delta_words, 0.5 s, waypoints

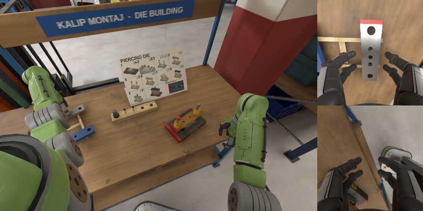R 332 634 322, 0 100 0, 2 0 -100, 38, tips 18 -26 146, 18 27 147, -18 27 147, -18 -27 147. L -547 651 506, 0 100 0, -57 0 82, 67, tips 18 42 146, 18 -42 147, -18 -42 146, -18 42 146. Base. Camera 712, 0 76 64, 100 0 0

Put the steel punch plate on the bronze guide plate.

R down 1 tipaway 0 close 1t500500500i500500500m500500500r500500500 L right 1 down 32 away 2 tipaway 0 open 1t500500500i500500500m500500500r500500500 B500500500
